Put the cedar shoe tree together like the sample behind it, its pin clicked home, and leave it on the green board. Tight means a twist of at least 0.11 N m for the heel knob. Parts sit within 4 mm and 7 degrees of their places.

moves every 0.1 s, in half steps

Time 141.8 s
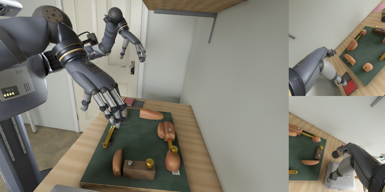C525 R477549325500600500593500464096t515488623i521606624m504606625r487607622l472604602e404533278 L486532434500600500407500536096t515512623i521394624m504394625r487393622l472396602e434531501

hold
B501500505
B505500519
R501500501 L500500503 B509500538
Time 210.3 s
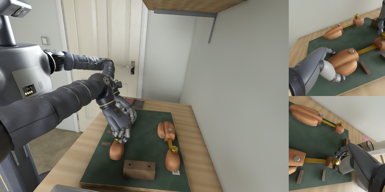C525 R482595355487599507583515447017t514530624i523560625m506564625r490543556l478542551e440542289 L481608402499594467400500503077t515497625i524404626m506406625r490457556l478458551e439557498

R497504497501608501500e526428562
R497502497501610501500e519418566
R497504497501610501500e515428568
R499502499501610501500e509450556
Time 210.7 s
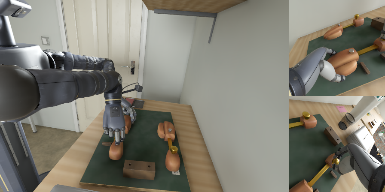C525 R482595355497599516517516403017t514530624i523560625m506564625r490543556l478542551e445526302 L481608402499594467400500503077t515497625i524404626m506406625r490457556l478458551e439557498

R497502500503610500500e509476545
R497502503503608500500
R499502504501608501500
R499504504501608501500
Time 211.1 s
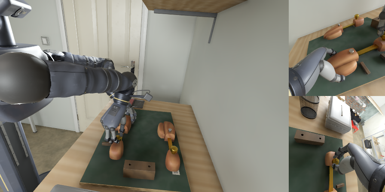C525 R482595354510599513440516422017t514530624i523560625m506564625r490543556l478542551e446525309 L481608402499594467400500503077t514497625i524404626m506406625r490457556l478458551e439557498

R497504506501608499500
R500504506501610499500e497510483 Lt502483500
R500504506503610500500
R503504506504610499500
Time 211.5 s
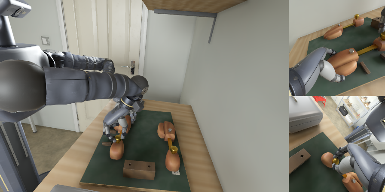C525 R482595355517599500402517491017t515530624i523560625m506564625r490543556l478542551e446527306 L481608402499594467400500503077t514497625i524404626m506405625r490457556l478458551e439557498

R503504506503608497500
R504504504501608499500
R504504504501610499500
R506504503503610497500
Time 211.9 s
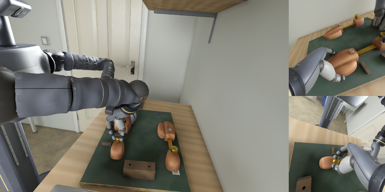C525 R482595355512598487427518566017t515530624i523560625m506564625r490543556l478542551e442527295 L481608402499594466400500503077t515497625i524404626m506406625r490457556l478458551e439557498

R506504503503610497500
R506504500501610499500
R506504500501608499500
R506502500501604499500
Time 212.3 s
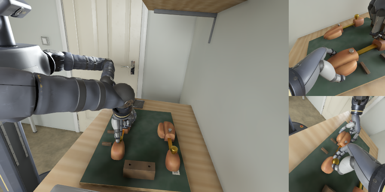C525 R482595355500598482500518598017t515529624i523560625m506564625r490543556l478542551e434520285 L481608402499594466400500503077t515497625i524404626m506406625r490457556l478458551e439557498

R506502500501598499500
R504502499501566499500
hold
R501502499500504500500t503525491i498490496m500488496
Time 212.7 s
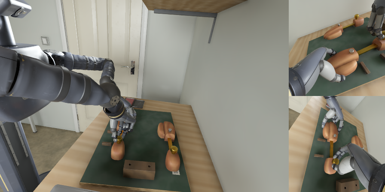C525 R482595355492599485546517587017t515529624i523560625m506564625r490543556l478542551e430510286 L481608402499594466400500503077t515497625i524404626m506406625r490457556l478458551e439557498

Rt503523492i499491497m500489496
Rt503525491i498490497m500488496
Ri498490496
Rt501513496i499495498m500494498
R500504500500496500500t500499500i500500499m499500500
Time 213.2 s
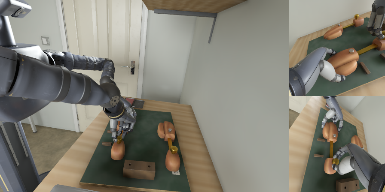C525 R482595355492599485546516587018t515529624i523561625m507564625r490543556l478542551e429510286 L481608402499594466400500503077t515497625i524404626m506406625r490457556l478458551e439557498

R500504500500490500500t500498500i500502500m500502500
R499502499499484501500t500498500i500503500m500503500 Lt500483500
R499502499499472501500t500497500i500504501m500504500
R500500500500456500500t500494500i500508501m500507500r500498502l500499502
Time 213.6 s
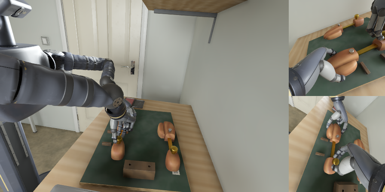C525 R482596355495599484530517594025t515525624i523564625m506568625r490543556l478542551e431514285 L481608402499594466400500503077t515497625i524404626m506406625r490457556l478458551e439557498

R500500500500432500500t500496500m500505500r500499504l500499503
R499500499499406499500i500505500r500498507l501498506
R497500500500390500500l501500504
R497500500500386500500i500501500m500499500r500500504l500500502
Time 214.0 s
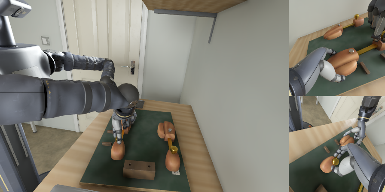C525 R482596355507598484461517590034t514522624i523571625m506572625r490541563l478540556e436525287 L481608402499594467400500503077t515497625i524404626m506406625r490457556l478458551e439557498

R499500499500386500500r500500502l500500502
R497500497500386500500r500500502e536512561
R497500497500384500500
R500500497497384500500r500500501l501500501
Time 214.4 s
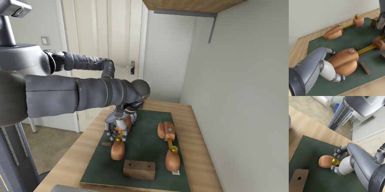C525 R482596355517599496405517527034t514522624i523571626m506571625r490541565l478540558e444529299 L481608402499594467400500503077t515497625i524404626m506406625r490457556l478458551e439557498

R500500497497386500500r500499501l501500501
R501500496499386499500
R501500496499386499500r500499501l500499501
R503500497500386500500e502478521 Lt501483500
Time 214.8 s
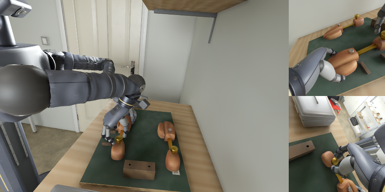C525 R482596355514598510418518445034t514522624i523571626m506571625r490540566l479539559e447529307 L481608402499594467400500503077t515497625i524404626m506406625r490457556l478458551e439557498

R504500499500386500500e496458518
R503500500499386499500
R501500499497386500500e489472489
R501500499499386501500
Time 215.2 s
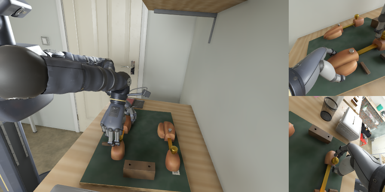C525 R483596355502599517490517402034t514522624i523571626m506571625r490540566l478539559e445522308 L481608402499594466400500503077t515497625i524404626m506406625r490457556l478458551e439557498

R503498500500388500500
R501500501500388500500
R503500503500386500500
R503500503500386500500
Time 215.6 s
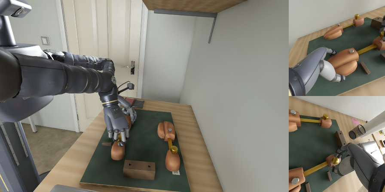C525 R483596355488599512569517430034t514522624i523571626m506571625r490540566l478539559e441519298 L481608402499594466400500503077t515497625i524404626m506406625r490457556l478458551e439557498

R501500501500386500500
R499500501500386500500
R499500501500390500500
R500500503501394501500
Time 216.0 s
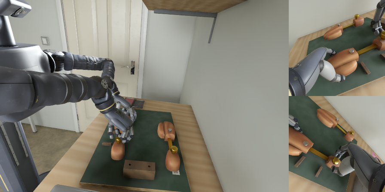C525 R482596355483599498598517506034t514522624i523571626m506571625r490540566l478539559e434522284 L481608402499594467400500503077t515497625i524404626m506406625r490457556l478458551e439557498

R500500503501400501500
R499500501500406500500
R499500501500414500500e490518482
R501500501503444500500
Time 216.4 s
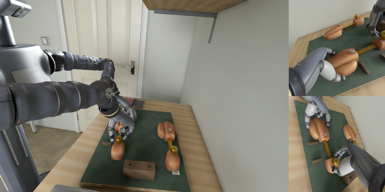C525 R482595355488599488573517566034t514522624i523571626m506571625r490540566l478539559e430527278 L481608402499594467400500503077t515497625i524404626m506406625r490457556l478458551e439557498

R500500500503478500500
hold
R500500500 Li500505500
hold
Rt501504500i500495500m500496500
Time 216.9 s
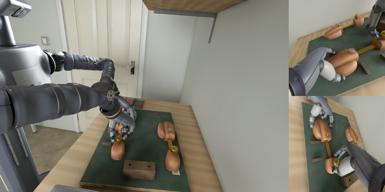C525 R483596355488599488570517570034t514522624i523571626m506571625r490540566l478539559e430528277 L481608402499594467400500503077t515497625i524404626m506406625r490457556l478458551e439557498

R500500500500502500500t501511500i500489500m500489500
R500500500500506500500t501507499i500496499m500497499r500500499
R500500500499508499500t500501500i500497500m500498500r500501500
R497500500499508501500t500505499i500497499m500496499
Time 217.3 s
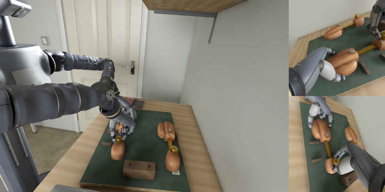C525 R483596355488599489572517567023t515528624i524565625m506567625r490540566l478539559e430528277 L481608402499594467400500503077t515497625i524404626m506406625r490457556l478458551e439557498

R500500500500510500500t501515496i499490498m499490497r500500498l501501498
R501500499500514500500t502526491i498486496m499486495r500500497
R500500500500530500500t503528490i498487496m499486494l501501497
R500500500500550500500m500486494r500500497
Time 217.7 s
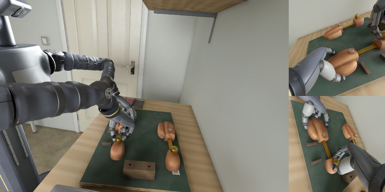C525 R483596355486599490581517556018t515529624i524561625m506564625r490541563l479540557e430526278 L481608402499594467400500503077t515497625i524404626m506406625r490457556l478458551e439557498

R500500497500572500500t503527490r500500497l500500498
R500500497499590501500l500500498
R501500499499604501500r500500497l500500498
R501500499500612500500
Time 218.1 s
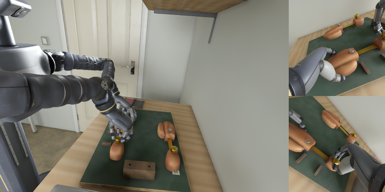C525 R483596355483598500598517495017t515530624i524561625m507564625r490540560l479540554e434523284 L481608402499594467400500503077t515497625i524404626m506406625r490457556l478458551e439557498

R500500497500614500500m499485494r500501497l500501498
R497500497500614500500
R499500499500616500500 Li499506501
R497500500501616501500r499501498l500501498e530506561
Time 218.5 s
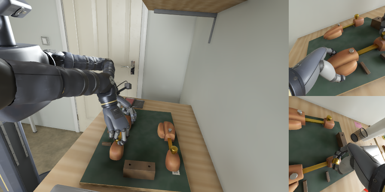C525 R483596355490599513560517422017t515530624i524561625m506564625r490541558l478541552e441522297 L481608402499594467400500503077t515497625i524404626m506406625r490457556l478458551e439557498

R496502501501614501500
R496502501500614503500
R496500501501616501500e516506541 Lm500510500
R496500501501616501500
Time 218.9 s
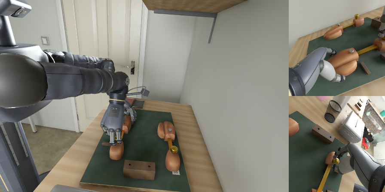C525 R482596354504599516478517404017t515530624i524561625m506564625r490542556l478542551e446524307 L481608402499594467400500503077t515497625i523404626m506406625r490457556l478458551e439557498

R497500503501614501500
R497500503503614500500e504516501 Li500506501
R499502504501614499500
R499500504501614499500
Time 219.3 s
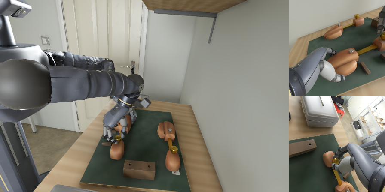C525 R482596355515599507412517455017t515530624i524561625m506564625r490542556l478542551e447527308 L481608402499594467400500503077t515497625i523404626m506405625r490457556l478458551e439557498

R499500504503614500500
R500502503503614500500e486502458
R500502503500614500500
R500502503500614500500
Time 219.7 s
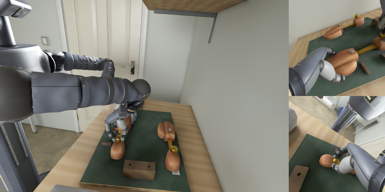C525 R482596355516599493409517539017t515530624i524561625m506564625r490542556l478542551e444528300 L481608402499594467400500503077t515497625i523404626m506405625r490457556l478458551e439557498

R501500504501614499500
R501500501501614499500 Lm500510500
R503500500500614500500
R504500501500614500500e462450465
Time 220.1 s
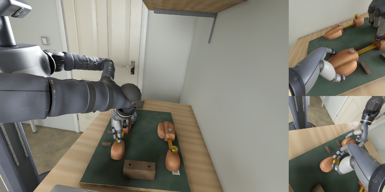C525 R482596355505598483472517594017t515530624i524561625m506564625r490542556l478542551e436524288 L481608402499594467400500503077t515497625i523404626m506405625r490457556l478458551e439557498

R504500501501610499500t504527489i497488495r500501500
R503500500501604499500
R501500499500582500500
R501500499500542500500
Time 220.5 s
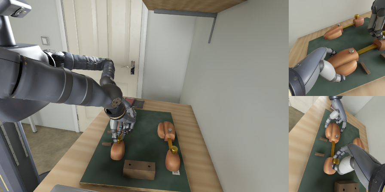C525 R482596355494599484539517591017t515530624i523561625m506564625r490543556l478542551e430509287 L481608402499594467400500503077t515497625i524404626m506405625r490457556l478458551e439557498

Lt500483500
Rt502520493i499490497m500488495r500501499
R500500500t502518494i499491497m500489495
hold
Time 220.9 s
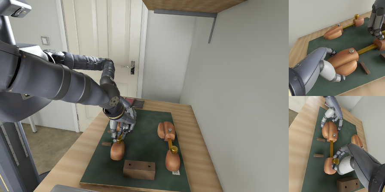C525 R482596355492599485548517586018t516530624i523561625m506564625r490543556l478542551e429508288 L481608402499594467400500503077t515497625i524404626m506405625r490457556l478458551e439557498

R499500501500498500500t501512497i499495499m500493498 Li500506501
R500500500500496500500t500502500i500499500m500499500
R500500500500492500500t500499500i500501500m500501500
R500500500500486500500t500498500i500503500m500503500
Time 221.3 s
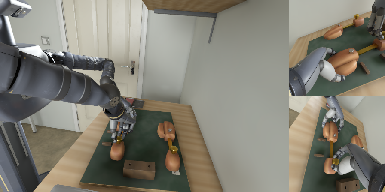C525 R482596355493599485545517588021t516527625i524562625m506565626r490543555l478542551e430509287 L481608402499594467400500503077t515497625i524404626m506405625r490457556l478458551e439557498

R500500500500478500500t500498500i500504500m500504500
R500500500500462500500t499495500i500507500m500506500r500499502l500499501
R499500501500440500500t499495500i500506500r500498504
R497500500499414501500t499497500i500505500r500496505l500499504
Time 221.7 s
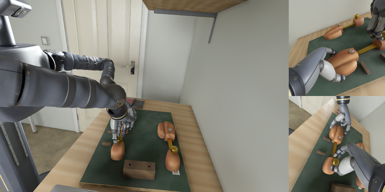C525 R482596355498599483517517597031t516523624i524569625m506571626r490542557l478541551e432517285 L481608402499594467400500503077t515497625i524404626m506405625r490457556l478458551e439557498

R497500500499394501500r500498506l501499503
R497500500500386500500l501499506
R497500497500386500500
R497500497500386500500r500500502l500499504
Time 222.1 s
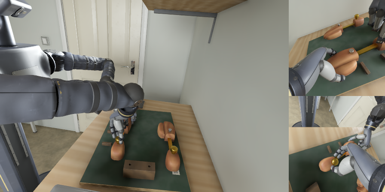C525 R482596355511599487440517578034t515522625i524571625m506571626r490540563l479540557e440527292 L481608402499594467400500503077t515497625i524404626m506405625r490457556l478458551e439557498

R499500499500386500500r500500502l500500502e532512559
R500500497500386500500r500500502
R499500496499386499500r500500502
R500500497499386499500
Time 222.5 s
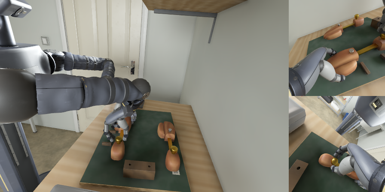C525 R482596355517598500402517504034t515522625i524571625m506571626r490540565l478539559e446529303 L481608402499594467400500503077t515497625i524404626m506405625r490457556l478458551e439557498

R501500496497386500500e510488538 L500500500
R501500496497386500500
R503500497499386499500
R504500499500386500500e494478500
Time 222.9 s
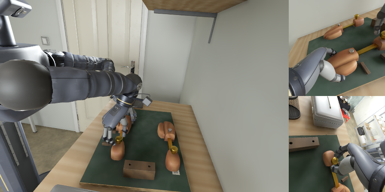C525 R482596355512598513434517427034t515522625i524571625m506571626r490540566l478540559e447527308 L481608402499594467400500503077t515497625i524404626m506405625r490457556l478458551e439557498

R503500500500386500500
R503500500500386500500
R503500500500386500500
R503500500500386500500
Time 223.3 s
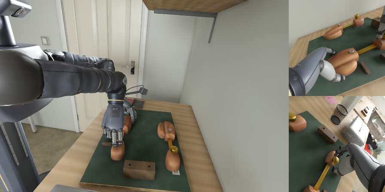C525 R483596355499598517503517402034t515522625i524571625m506571626r490540566l478540559e444523304 L481608402499594467400500503077t515497625i524404626m506405625r490457556l478458551e439557498

R501500501500386500500e476484454
R501498501500388500500
R500500503500388500500
R500500503500386500500
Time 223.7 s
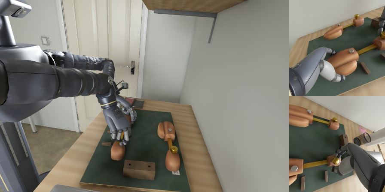C525 R483596355485598509584517448034t515522625i524571625m506571626r490540566l478540559e438521292 L481608402499594466400500503077t515497625i524404626m506405625r490457556l478458551e439557498

R500500503500386500500e466510441
R500500503500390500500
R499500501500394500500e471508458
R499500501500402500500
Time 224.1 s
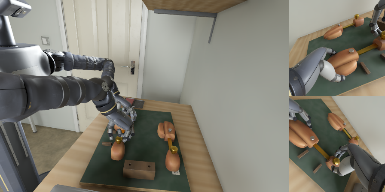C525 R482596355483598494594518528034t515522625i524571625m506571626r490540566l478540559e431523281 L481608402499594467400500503077t515497625i524404626m506405625r490457556l478458551e439557498

R500500503503410500500
R501500501503436500500
R501500499501472499500
hold
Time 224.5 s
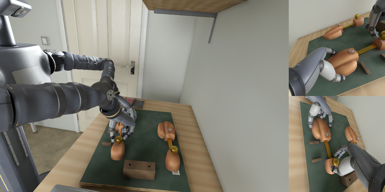C525 R483596355488599488571516568034t515522625i524571625m506571626r490540566l478540559e430527277 L482608402499594467400500503077t515497625i524404626m506405625r490457556l478458551e439557498

hold
hold
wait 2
R500500500499502501500t500505500i500496500m500495500
R500500500499506501500t500509500i500492500m500492500
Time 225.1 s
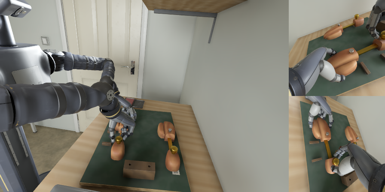C525 R483596355488599488572517567030t515524625i524569625m506569626r490540566l478540559e430527278 L481608402499594467400500503077t515497625i524404626m506405625r490457556l478458551e439557498

R500500500500508500500t500508499i500496500m500496499r500500499
R500500500500508500500t500502500i500498500m500497500r500501500
R500500500500510500500t500503499i500499500m500497499e499490501
R500500500500514500500t501513496i499493498m499491497r500500498l501500499e500486506
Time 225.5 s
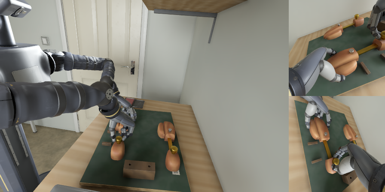C525 R483596355487599489577517562022t515528624i524565625m507566626r490541566l478540559e430526278 L481608402499594467400500503077t515497625i524404626m506405625r490457556l478458551e439557498

R500500500500530500500t502523492i498488496m499487495r500500497l501500497
R500500500500550500500t503527490i498487496m499485494
R500500497500572500500i499489497r500500497e511494517
R500500497500590500500t501518494i499494498m500489495r500500497l500500498
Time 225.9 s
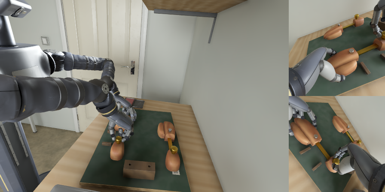C525 R482596355483599496596517523017t515530624i524561625m506565625r490540562l479540556e431524280 L481608402499594467400500503077t515497625i524404626m506405625r490457556l478458551e439557498

R500500497500604500500m500489496l500500498
R501500499500610500500t501519493i499493497m500488495r500500497l500501498
R501500499500614500500t502522492i499491497m499487495l500501498e536484563
R499500499500616500500t502525491i499490497m499485494r500501497l500501498
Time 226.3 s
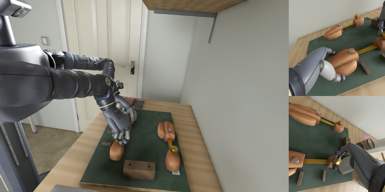C525 R483596355485599508587517453018t515530624i524561624m506565625r490540559l479540554e438521291 L481608402499594467400500503077t515497625i524404626m506405625r490457556l478458551e439557498

R499500499499616501500l500501498
R496500499500614503500t502526490i498490497m500484493r500501498l500501498
R496500499501614501500e523508551
R497500500500614500500
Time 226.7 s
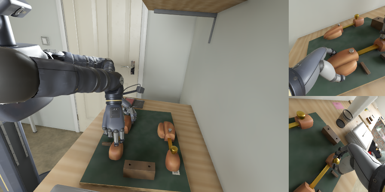C525 R482596355499599517508517402017t515531624i523561624m506565625r490541557l478542551e444522303 L481608402499594467400500503077t515497625i524404626m506405625r490457556l478458551e439557498

R497500500500614500500r499501499
R497500503503614500500
R497500503503614500500
R497500503500614500500e504516504
